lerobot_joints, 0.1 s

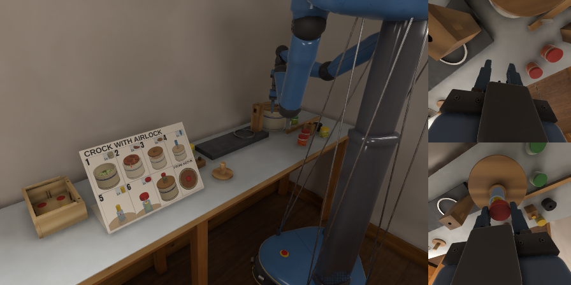R joints -20 45 62 0 -106 10, 643 -8 1034, 1 0 -100, 17 -99 0, 43. L joints -19 12 102 0 -110 -2, 487 73 957, 5 -2 -100, -37 -93 0, 34. Torso joints 770. Base. Camera -832 822 1487, 86 -25 -45, -27 -96 1
{"right_j1.pos": -20.2, "right_j2.pos": 44.8, "right_j3.pos": 61.9, "right_j4.pos": 0.0, "right_j5.pos": -105.9, "right_j6.pos": 10.5, "right_grip.pos": 45, "left_j1.pos": -19.4, "left_j2.pos": 12.0, "left_j3.pos": 101.6, "left_j4.pos": 0.1, "left_j5.pos": -110.4, "left_j6.pos": -2.0, "left_grip.pos": 36, "t1.pos": 769.6, "forward.pos": 0.0, "left.pos": 0.0, "turn_left.pos": 0.0}

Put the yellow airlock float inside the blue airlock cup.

{"right_j1.pos": -20.5, "right_j2.pos": 47.1, "right_j3.pos": 57.8, "right_j4.pos": 0.2, "right_j5.pos": -104.8, "right_j6.pos": 10.8, "right_grip.pos": 32, "left_j1.pos": -19.5, "left_j2.pos": 12.1, "left_j3.pos": 101.7, "left_j4.pos": 0.1, "left_j5.pos": -110.5, "left_j6.pos": -1.9, "left_grip.pos": 36, "t1.pos": 769.6, "forward.pos": -0.3, "left.pos": 0.1, "turn_left.pos": 0.0}
